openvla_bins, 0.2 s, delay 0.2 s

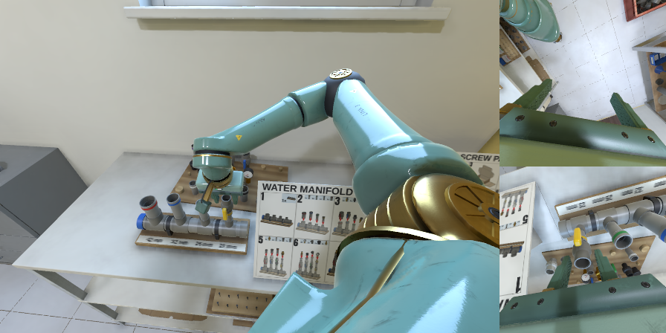R -69 95 569, 3 57 82, -100 -5 7, 44. L -522 334 -224, 0 77 64, -70 46 -55, 110. Base. Head -46 40. Camera 642, 0 -77 -64

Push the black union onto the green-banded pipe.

128 117 119 128 128 128 102 128 128 128 128 128 128 255 128 128 128 128 128
